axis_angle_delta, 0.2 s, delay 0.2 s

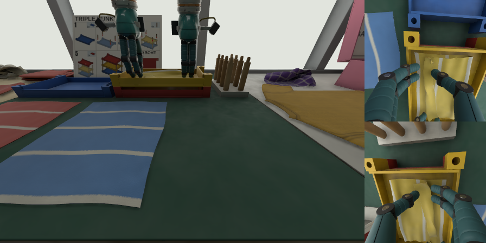R 628 -17 72, 18 0 -98, -98 -1 -18, 22, tips 0 -20 145, 12 19 147, -12 19 147. L 606 143 76, 5 0 -100, 100 0 5, 22, tips 0 20 146, 12 -19 147, -12 -19 147. Base. Head 0 32. Camera 187 0 145, 85 0 -53, 0 -100 0

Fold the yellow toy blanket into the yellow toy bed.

right position: -0.1 0.0 0.5; rotation: 0.02 1.00 -0.03 1.2; gripper: 6.7; thumb: 0.0 -2.5 0.0; index: 0.0 2.6 0.0; middle: 0.0 2.6 0.0
left position: 0.0 0.0 0.3; rotation: 0.00 1.00 0.00 0.5; gripper: 6.6; thumb: 0.0 2.5 0.0; index: 0.0 -2.5 0.0; middle: 0.0 -2.5 0.0
base: 0.0 0.0 0.0
